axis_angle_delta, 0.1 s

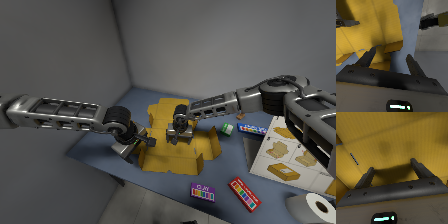R 429 -84 15, 1 0 -100, 19 98 0, 99. L 340 97 111, 7 -7 -99, -79 60 -10, 84. Base. Head -4 45. Camera 120 -6 543, 71 -5 -70, -7 -100 0

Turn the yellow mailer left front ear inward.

right position: -0.2 0.0 -0.8; rotation: 0.27 0.77 -0.58 0.4; gripper: 10.0
left position: 0.0 0.4 -0.1; rotation: 0.03 0.00 1.00 9.0
base: 0.0 0.0 0.0
